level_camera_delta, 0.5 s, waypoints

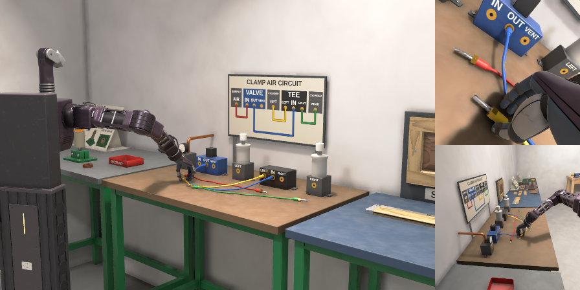R -154 534 2318, -2 100 3, 86 0 51, 22, tips 12 21 105, 17 56 105, 4 55 105, -11 57 102, -23 58 92. Base. Camera 549, 0 16 99, 100 0 0

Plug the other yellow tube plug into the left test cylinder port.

R502502498500500500499t500502500i500501500m499502501r500499500l500500500 B500500500
